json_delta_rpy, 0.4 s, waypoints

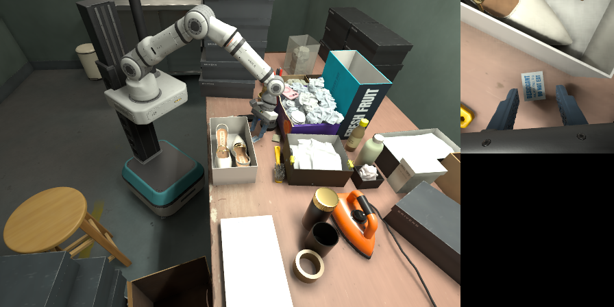R 649 170 36, -7 -33 -94, -97 24 -1, 47. Camera 1059 -532 742, -43 53 -73, 77 64 2

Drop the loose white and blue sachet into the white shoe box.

{"arm": {"position": {"x": 3.2, "y": -12.7, "z": -16.9}, "rotation": {"roll": -0.1, "pitch": 0.0, "yaw": 2.2}}}
